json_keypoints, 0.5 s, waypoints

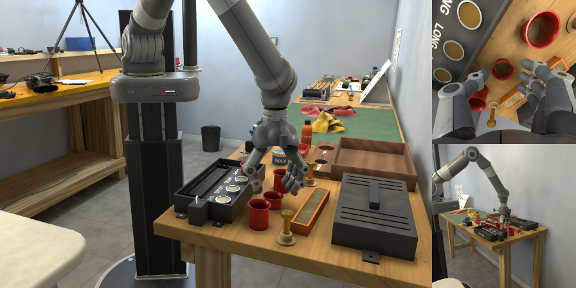R 462 375 64, -1 3 -100, -14 99 4, 64, tips 0 -44 176, 30 43 178, 0 43 178, -30 42 178. Base. Camera 1283 177 440, -95 5 -30, 6 100 0
{"arm": {"points": [463.4, 370.8, 184.1, 468.2, 333.4, 62.7, 456.5, 416.5, 65.7], "thumb": [0.0, -44.5, 176.1], "index": [30.3, 42.8, 178.1], "middle": [0.0, 42.8, 178.4], "ring": [-30.3, 42.4, 178.3]}, "base": [0.0, 0.0, 0.000]}

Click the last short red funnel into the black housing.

{"arm": {"points": [462.4, 369.4, 161.5, 467.9, 332.2, 40.0, 455.5, 415.3, 43.1], "thumb": [0.0, -44.8, 176.1], "index": [30.3, 42.7, 178.8], "middle": [0.0, 42.5, 178.4], "ring": [-30.3, 43.4, 179.0]}, "base": [0.2, 0.0, 0.000]}
